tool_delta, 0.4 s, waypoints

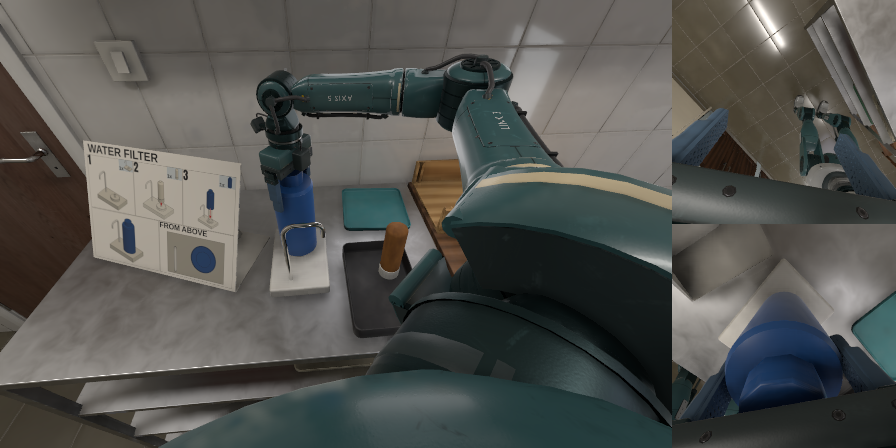R -97 357 484, 0 100 0, 48 0 88, 92. L -530 37 -113, 0 100 0, 67 0 74, 110. Base. Head -48 43. Camera 557, 0 68 73, 100 0 0

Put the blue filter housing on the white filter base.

R498507503500500500490 L501501500500500500500 B500500500 E501500
